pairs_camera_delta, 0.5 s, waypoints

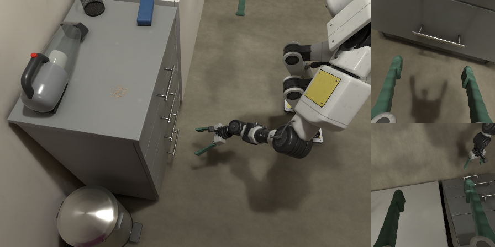R 219 -477 1063, 3 49 87, -18 86 -48, 124. L 66 95 1438, -74 30 61, 5 -87 49, 124. Camera 1521, -1 -49 -87

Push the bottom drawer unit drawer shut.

done
